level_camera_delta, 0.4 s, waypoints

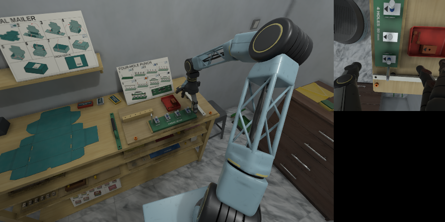R 151 700 772, -1 100 -4, -40 3 92, 152, tips 0 -89 177, 30 124 157, 0 86 179, -30 125 157. Camera 1636, 0 71 70, 100 0 0

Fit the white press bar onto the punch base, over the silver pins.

R514480531501527500471t500514499i500499500m500483499r500499500
